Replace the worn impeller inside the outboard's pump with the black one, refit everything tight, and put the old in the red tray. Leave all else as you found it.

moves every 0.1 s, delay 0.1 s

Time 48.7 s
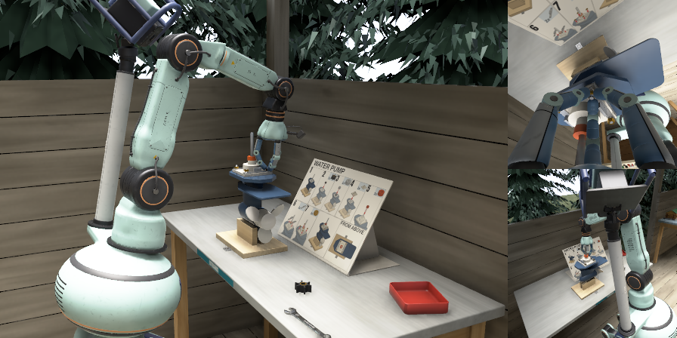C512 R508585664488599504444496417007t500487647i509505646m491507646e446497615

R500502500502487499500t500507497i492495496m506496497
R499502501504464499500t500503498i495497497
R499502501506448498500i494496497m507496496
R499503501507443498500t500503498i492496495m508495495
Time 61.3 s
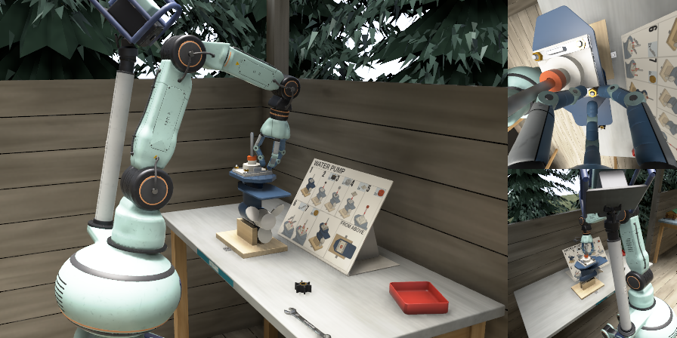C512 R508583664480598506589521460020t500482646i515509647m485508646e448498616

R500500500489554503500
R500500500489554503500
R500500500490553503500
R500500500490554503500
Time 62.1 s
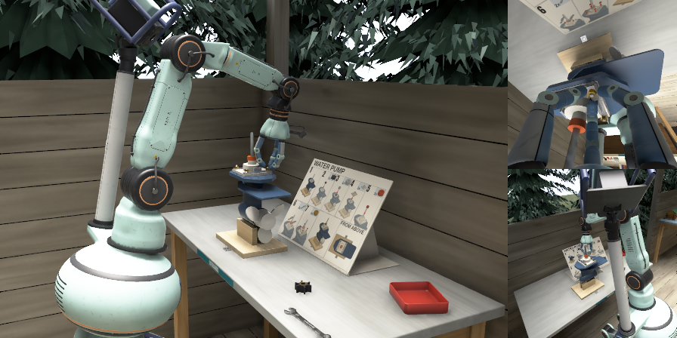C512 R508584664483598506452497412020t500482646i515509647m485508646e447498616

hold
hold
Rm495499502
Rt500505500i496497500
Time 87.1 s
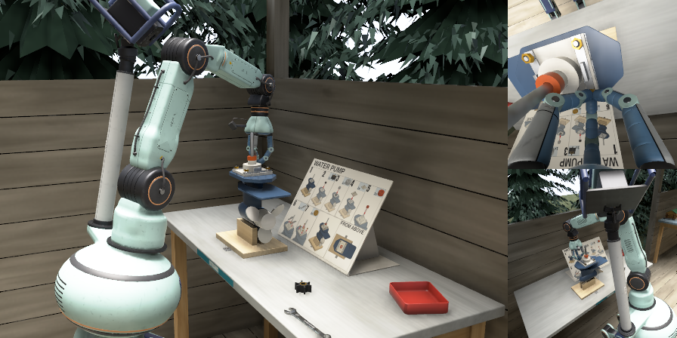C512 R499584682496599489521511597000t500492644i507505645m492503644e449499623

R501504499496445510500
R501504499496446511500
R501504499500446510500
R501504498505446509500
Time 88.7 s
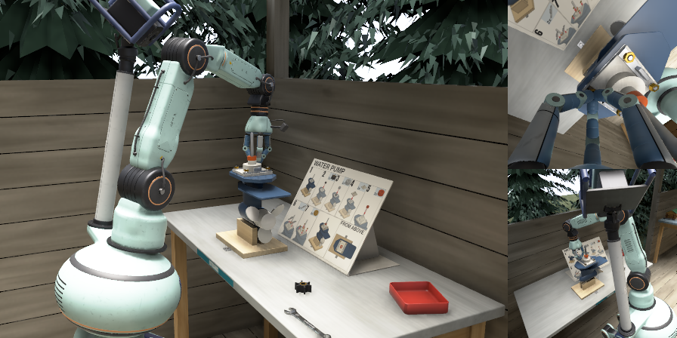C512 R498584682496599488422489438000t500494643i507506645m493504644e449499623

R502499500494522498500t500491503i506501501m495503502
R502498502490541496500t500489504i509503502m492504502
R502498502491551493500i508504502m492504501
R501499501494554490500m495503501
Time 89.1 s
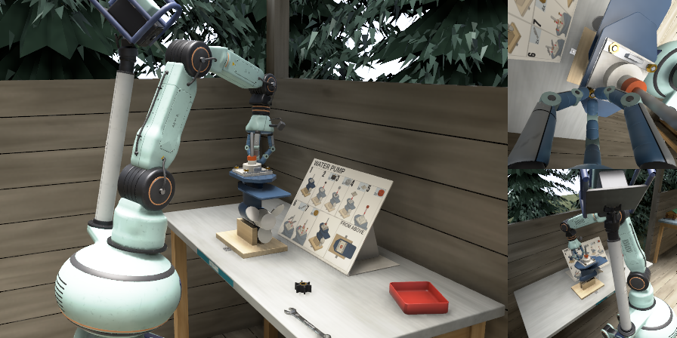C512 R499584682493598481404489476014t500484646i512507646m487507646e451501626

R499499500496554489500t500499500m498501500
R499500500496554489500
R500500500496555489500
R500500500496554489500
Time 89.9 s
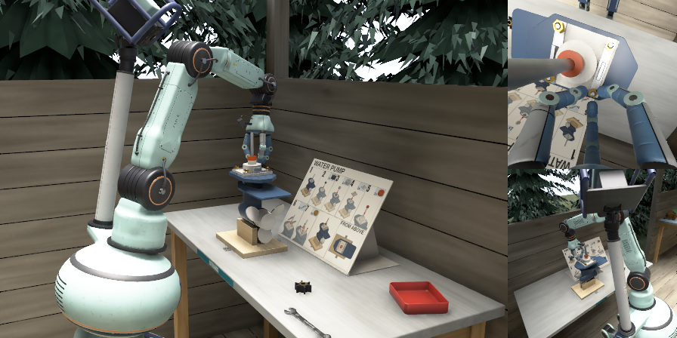C512 R499583682493598480484518597019t500483647i515509647m484509646e451501627

R500500500496555489500
R500500500496554489500
R500500500497553489500
R500500500497555489500
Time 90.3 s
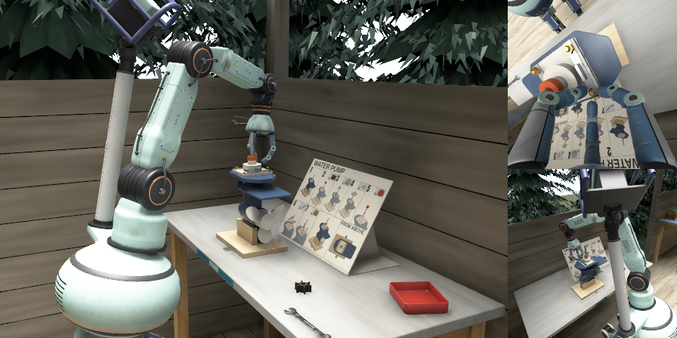C512 R499583682493598480562520576019t500483647i515509647m484509646e451501627

R500500500496555489500
R500500500496554489500
R500500500496553489500
R500500500496554489500
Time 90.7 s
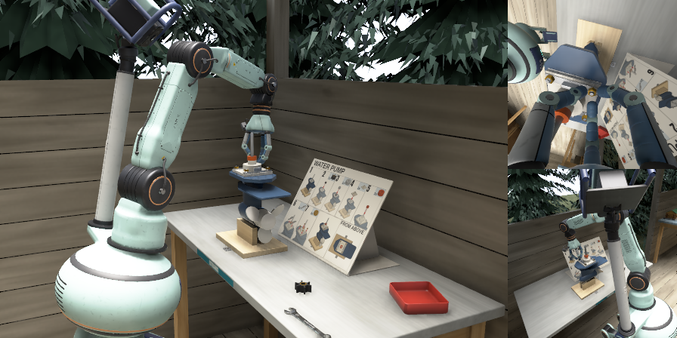C512 R499583682493598480600508504019t500483647i515509647m484509646e452501627

R500500500496553489500
R500500500496554489500
R500500500497553489500
R500500500496554488500
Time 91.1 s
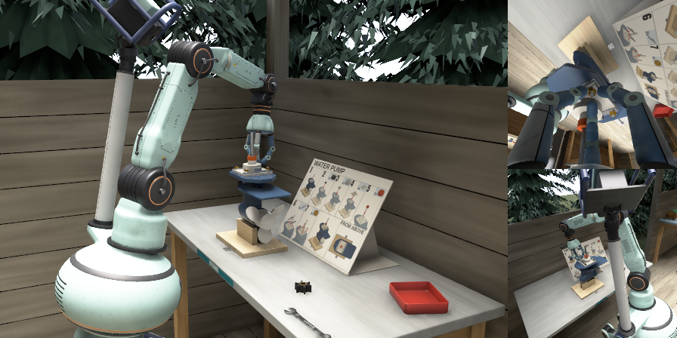C512 R499583682492598480571491430019t500483647i515509647m484509646e452502627

R500500500496553488500
R500501500497553489500
R500504498502553489500
R499506497505547490500
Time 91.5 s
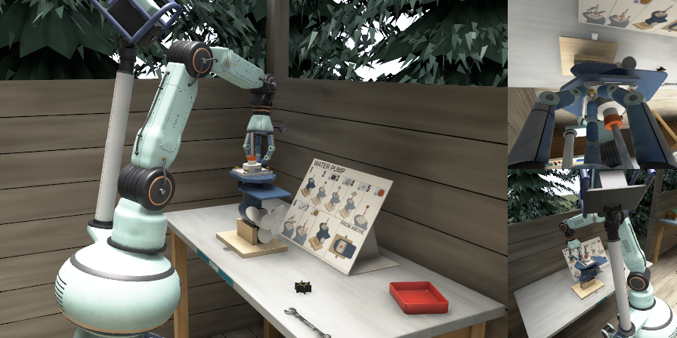C512 R499584682493598481497481402019t500483647i515509647m484509646e451501627

R499504498504530493500
Rm500501501
hold
hold
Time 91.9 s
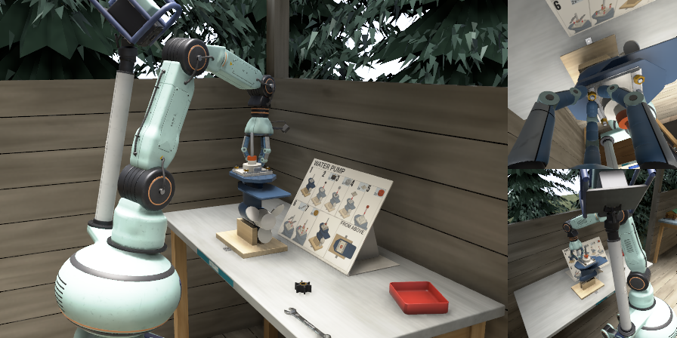C512 R499585681496599488460487409019t500483647i515509647m485509646e449500623

R500500499t500505500i496498500m504498500
hold
Rt500505500i496498500m505498500
Rt500501500i495497500m500500499
hold
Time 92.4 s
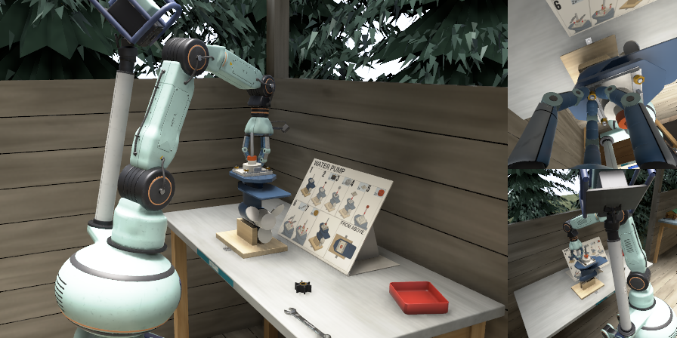C512 R499585681496599488461487409013t500486647i512507647m487508647e449500623

Rt500503498i497499498m505498498
Rt500508496i493496495m510494495
Rt500512495i489493492m515492493
R500501500500496501500t500509497i491495495m511493495
R500501500501477503500
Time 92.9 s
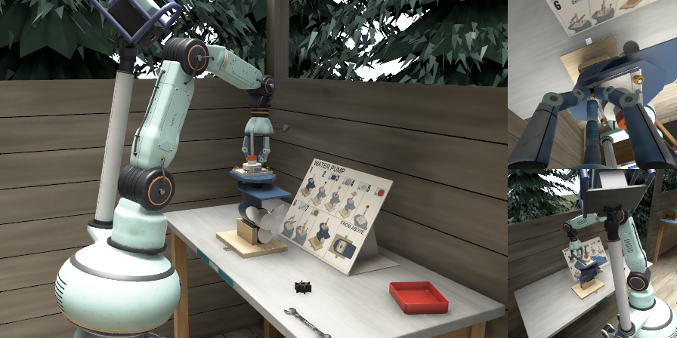C512 R499585681496599488461487409009t500488646i510505646m488507646e449500623

R500501500502457505500t500509496i491496495m511492494
R500501500502447506500t500510495i489495494m513492493
R500501500502445507500t500511494i488494494m514491492
R499501499502444507500i489495494
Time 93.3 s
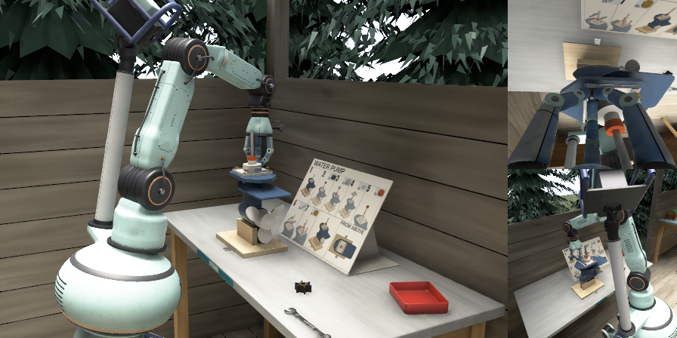C512 R499585681496599488524489403008t500488647i509505645m488507647e449500623

R499501499503444507500
R500502499503445507500t500510495i490496495m510495495
R500504499502445507500t500506498i494498498m506496497
R500504499502445507500t500504498i493496496m509496495
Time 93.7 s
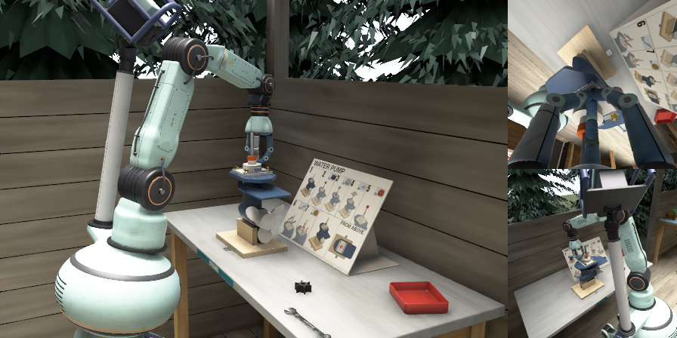C512 R499584682496599489583497445002t500492644i507504644m491504645e449499623

R500504498502445507500t500505497i492495495m510495494
R500504498502445506500t500506497i491495495m511495494
R500504498502444506500i490495494m511495493
R500504498501444507500
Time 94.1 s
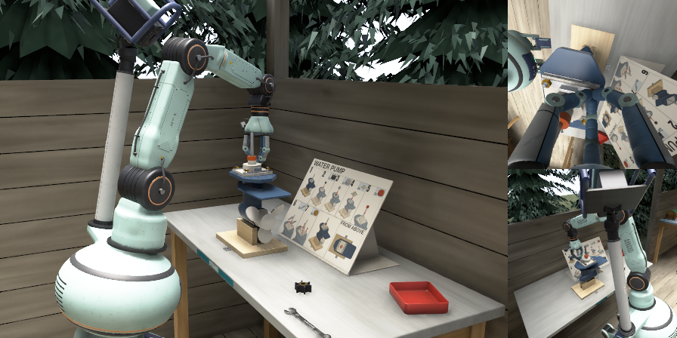C512 R499584682496599489597506523002t500492645i508503644m491504645e449499623

R501504498501444507500
R501504498502444507500
R501504498502443507500
R501504498501444507500
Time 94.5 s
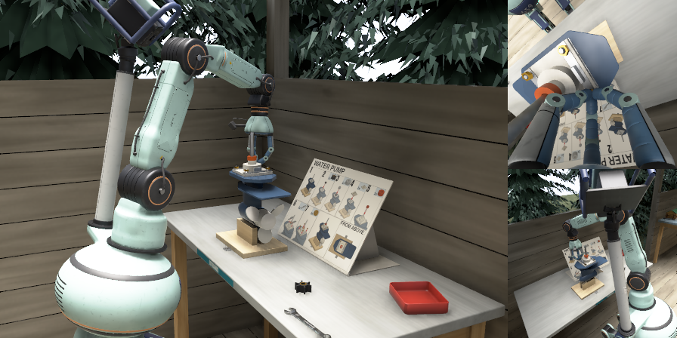C512 R499584682496599489547512587002t500492645i509503645m492504644e449499623

R501504499500445508500
R501504499498445510500
R501504499496445511500
R501504499499445510500
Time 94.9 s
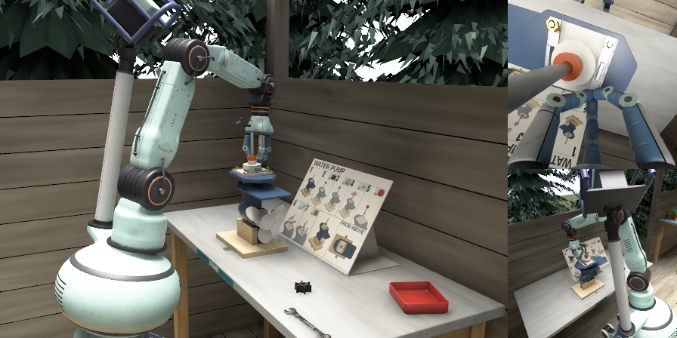C512 R499584682494599486466511593002t500493645i509505645m492504644e450500624

R501504498504446509500
R500504498507445507500
R500504498508445506500
R500504498506445506500
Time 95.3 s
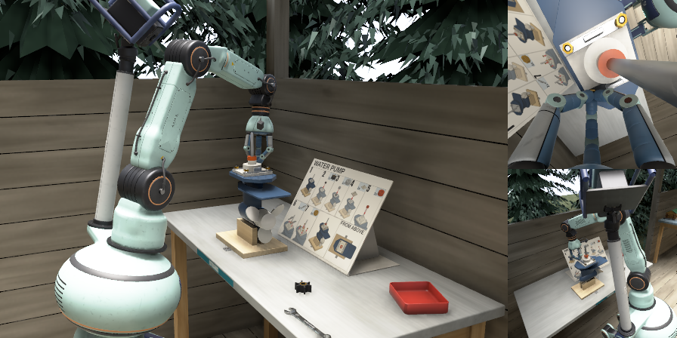C512 R499584682495599485408501539000t500494644i507507645m492503644e450500625

R501504498503449506500
R501504499501468504500
R501505499500488502500
hold
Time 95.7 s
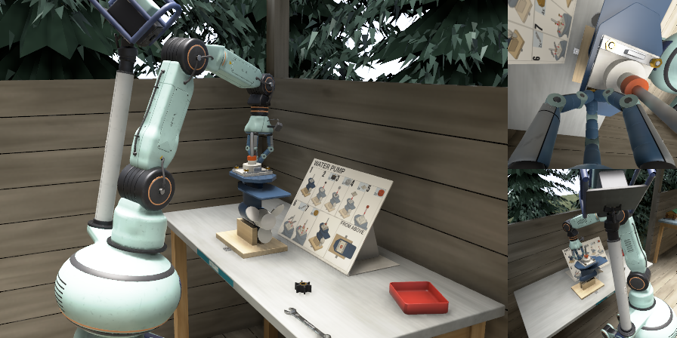C512 R499584682496599488405493471000t500494643i507507645m492504644e449499623

hold
R501503499m510495495
R501502499499504500500t500500499i495494496m506497497
R501500500494522498500t500493502i503498500m499502501
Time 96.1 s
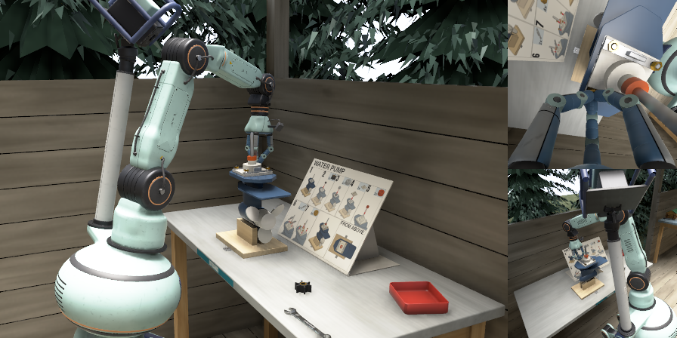C512 R499584682496599488405492471000t500494643i507507645m492504644e449500623

R502498501490542496500t500489503i508502501m494505502
R502498502491552493500t500489503i509504502m493505502
R501499501494554490500t500494502
R499500500496554489500i503502501
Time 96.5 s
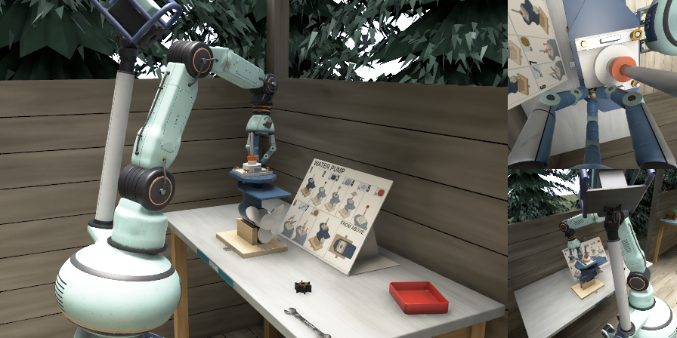C512 R499583682493598480406500533017t500483646i514508646m486508646e451501627

R499500500496555489500
R500500500496553489500
R501500500496553489500
R500500500497555489500
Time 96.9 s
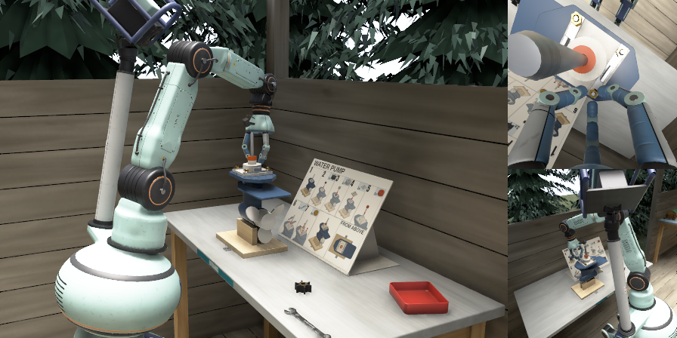C512 R499583682493598480460516590020t500482647i515509646m484509646e451501627

R500500500497555489500
R500500500496554489500
R500500500496554489500
R500500500496555489500
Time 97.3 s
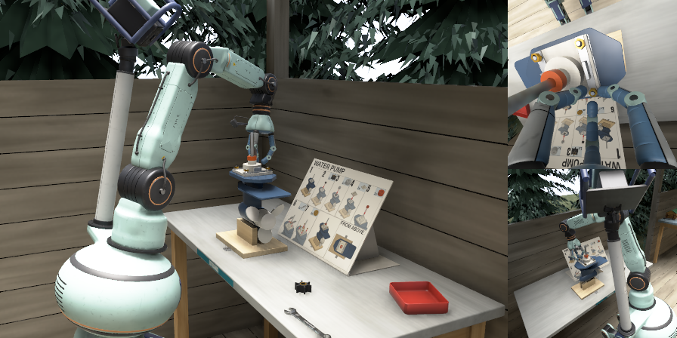C512 R499583682493598480542521588020t500482647i515509646m484509646e451501627

R500500500496554489500
R500500500496554489500
R500500500497554489500
R500500500497554489500
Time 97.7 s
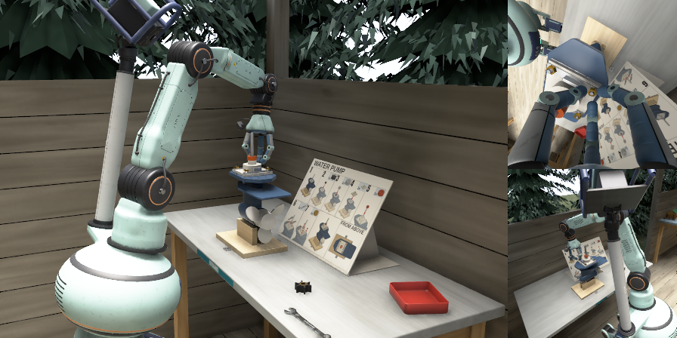C512 R499583682493598480596512526020t500482647i515509646m484509646e452502627

R500500500496554489500
R500500500496554489500
R500500500496553489500
R500500500496555488500
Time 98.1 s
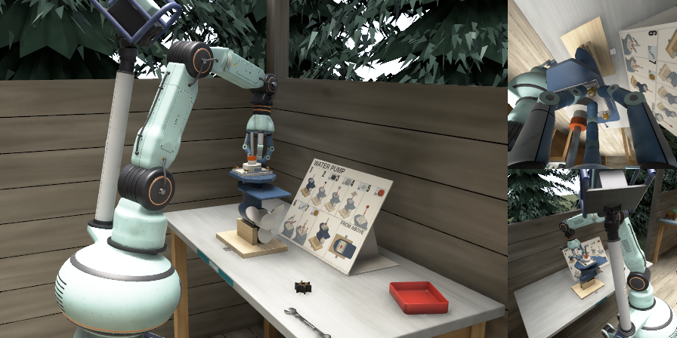C512 R499583682493598480585496447020t500482647i515509646m484509646e452501627

R500500500496554488500
R500500500496554489500
R500501500497555489500
R500504498501552489500
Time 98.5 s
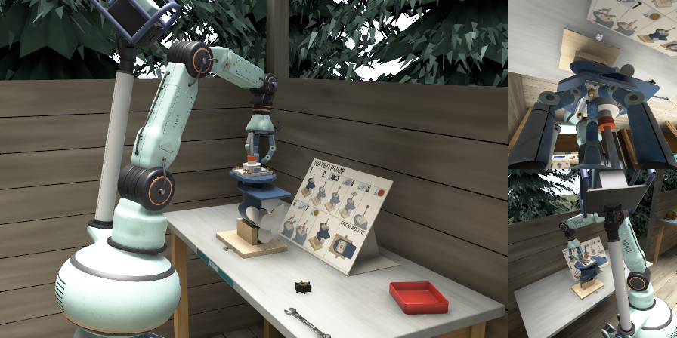C512 R499583682493598480518482403020t500482647i515509646m484509646e452501627

R499506497505549489500
R499504498505530493500
hold
R500501500500501500500
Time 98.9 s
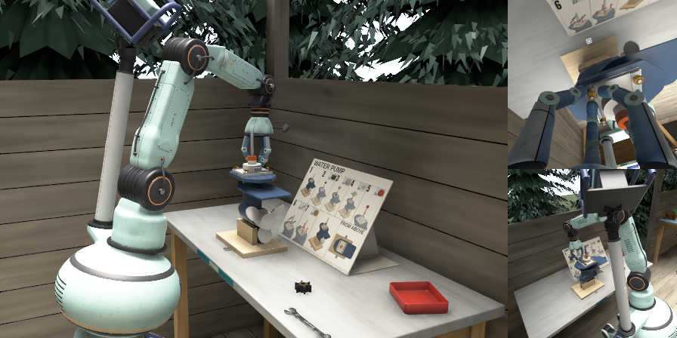C512 R499585681496599489460488409019t500482647i515509646m485508646e449500623

Rm500501501
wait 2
Rt500506499i496498500m504498500
R500500500m505498500
Rt500506500i496497500m505498500
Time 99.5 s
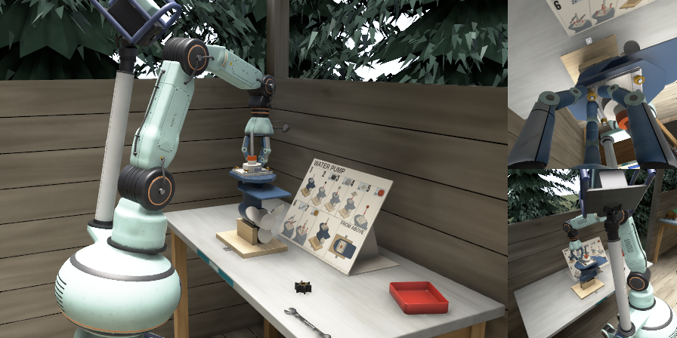C512 R499585681496599488460488409018t500484647i515509646m485508647e449500623

Rt500499500i496497500m501500500
Rt500499500i496497500m500500499
Ri498499500
Rt500506498i495497497m508496497
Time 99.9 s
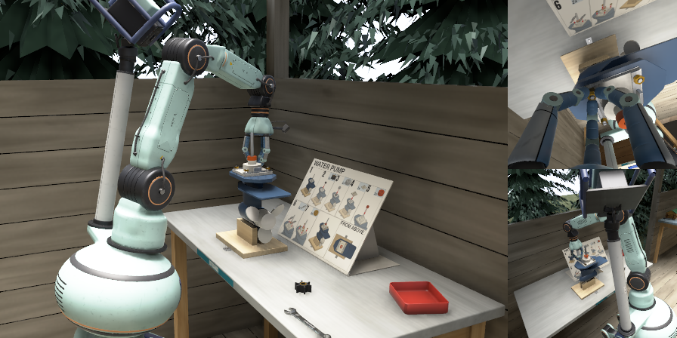C512 R499585681496599488461488409012t500486647i511506647m487507647e449500623

Rt500509496i491495494m512493494
R500500500500488501500t500509496i491495494m512493494
R500500500501466504500
R500500500502452506500
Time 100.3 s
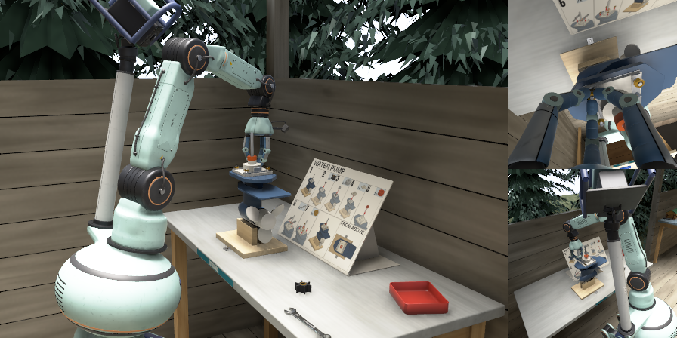C512 R499585681496599488474487404009t500488646i509506646m488506647e449500623

R500500500502447507500m512496495
R500500500502446506500t500509496i491493494m514496493
R500500500503447506500t500510495i490492493m515495492
R500500499503446507500t500511495i489492493m517495491
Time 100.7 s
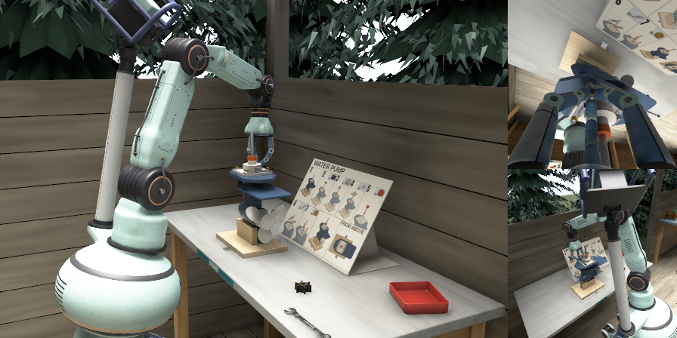C512 R499585682496599488552492415008t500488646i509506646m487504647e449500623

R501501499502446507500i488490492m516498492
R501502499502445507500t500510495i489491493m510500497
R501503500502447506500
R501503500502447506500t500506497i493494496m505502499
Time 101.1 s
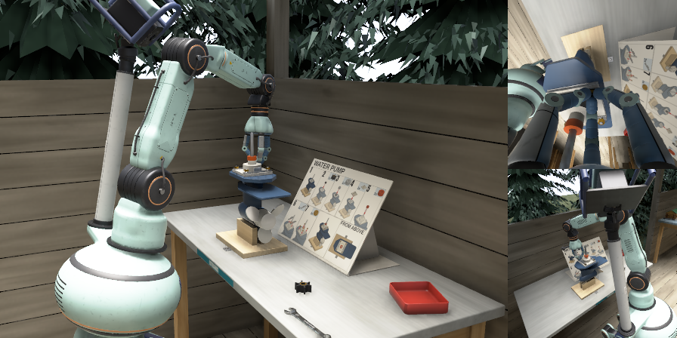C512 R499584681496599488598502479004t500490645i509505646m492503644e449499623

R500504499502446507500t500501500i496498498m504498498
R500504499502446507500
R500504499502446507500
R500505499502446507500
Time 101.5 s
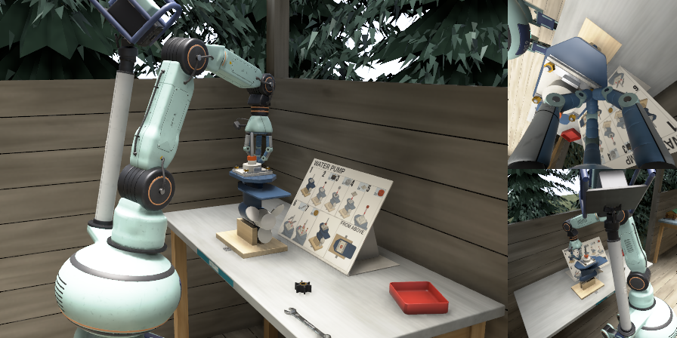C512 R499584682496599489582510557000t500492644i508503645m493504644e449499623

R500505499502446507500
R500505499502447507500
R500505498501446506500
R500505499500446508500t500502499i494498497m505498498
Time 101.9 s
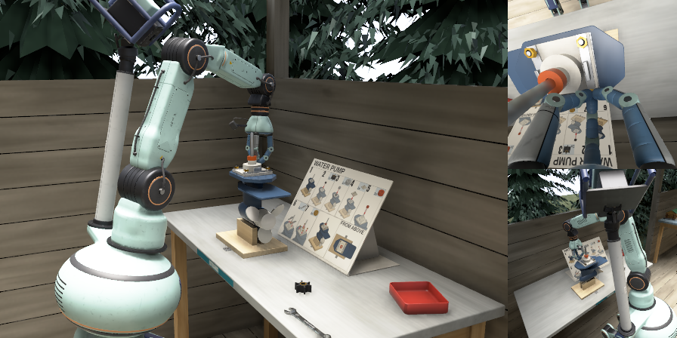C512 R499584682496599489514511598001t500492644i509504645m493504644e449499623

R501505500496447510500t500503498i493497496m506497497
R501505500495460509500t500504498i492496496m507496496
R500505499497480505500t500504498i491496495m507495496
Rt500505498i489495495m508495496
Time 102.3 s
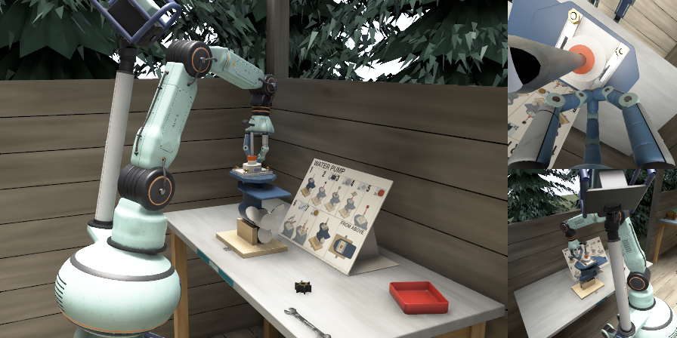C512 R499584682493598482449512585000t500493644i509504645m494504644e451501626

Rt500506497i489495494m509494495
hold
Rt500504498i490496495m508495496
Rt500498500i497500498m501499499
Rt500492502i504504501m494503502
Rt500490503i507505502m491504503
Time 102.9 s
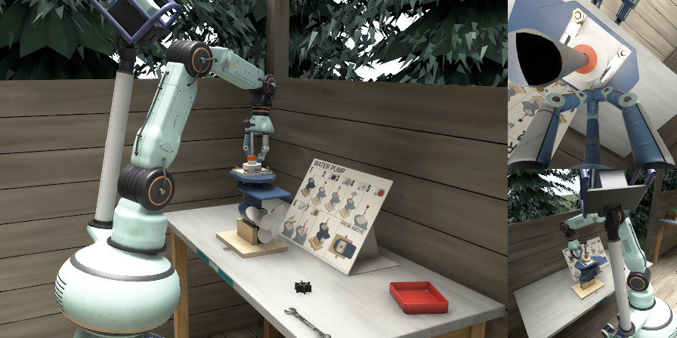C512 R499584682493598482447512584001t500492644i509504645m493505644e451501626

Rt500489503i508506502m490505503
Rt500491502i507505502m492504502
Rt500497501i502502501m494503502
Rt500501500
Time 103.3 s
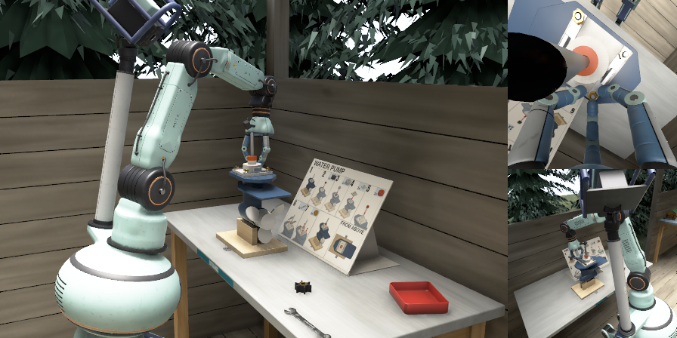C512 R499585681493598481447512584020t500480647i516510647m487508645e451501626

R501500500i499499500m495503503
R501499500m494503503
R500496500
R500492500m500499500
R500492500500512497500m503498499
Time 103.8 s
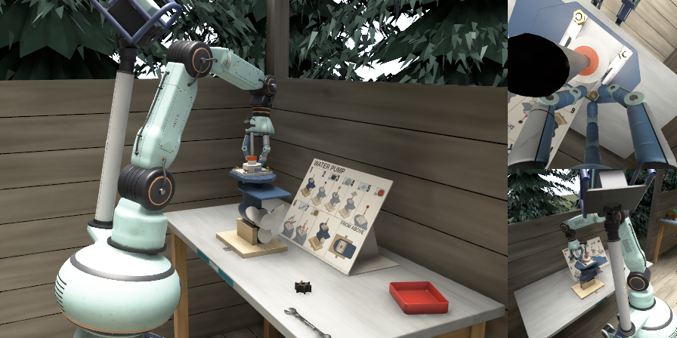C512 R499584681493598481448512584023t500482647i516509647m482510648e451501626

R500494501500534493500
R499496502498548490500
R498497503495553489500
R493498504494552488500
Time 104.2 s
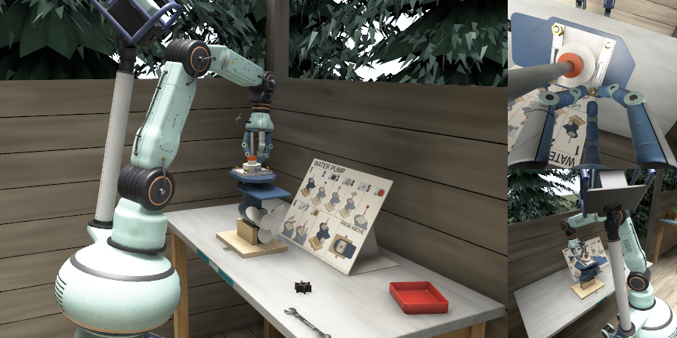C512 R499581682495598482499518598020t500482647i516509647m484509647e450501625

R487499505496549486500
R483500503499544484500
R479500501501542484500
R478500497503540484500
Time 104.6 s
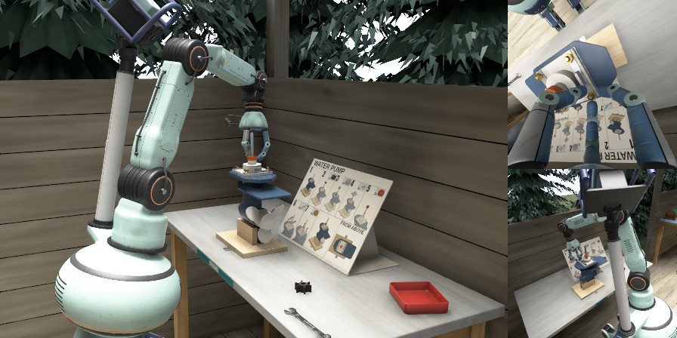C512 R494581683501598480561516578020t500482647i516509647m484509647e448500624

R479500493506539484500
R481500488509538486500
R484499485511539488500
R487499483512542489500
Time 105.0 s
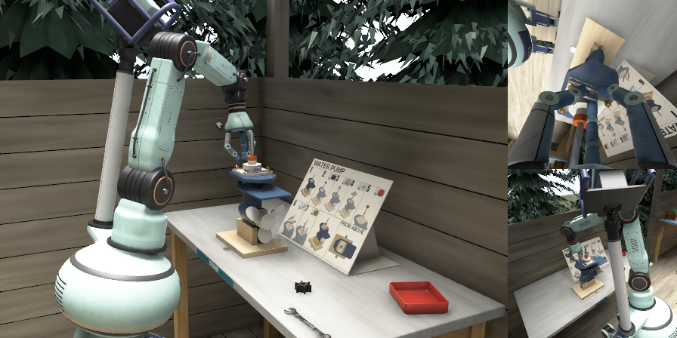C512 R485581680513598484595493531020t500482647i516509647m484509647e441496615

R492500484513543491500
R495503487513546494500
R498506491512549497500
R500509496511551500500
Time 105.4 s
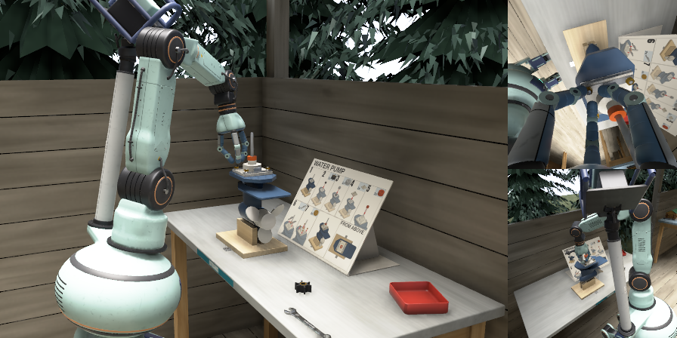C512 R481581674518598492591480464020t500482647i516509647m484509647e435494603

R501511498510551502500
R501509500508539502500
R500504500504520501500
hold
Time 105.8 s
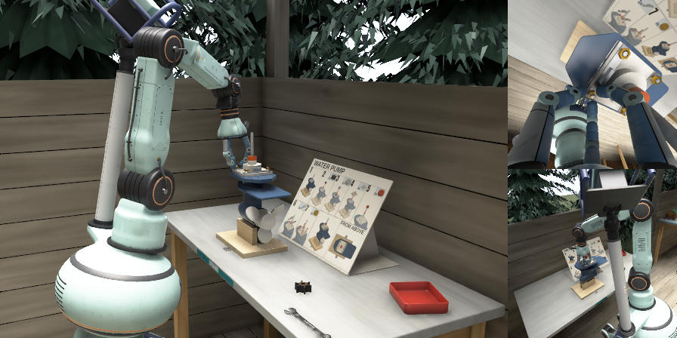C512 R481585673512599496545491411018t500482647i514506646m484509647e434494603

Ri501505502
Ri501506502
Rt500505500i496502501m505498500
Ri496501501
Rt500505500i496500501m505497500
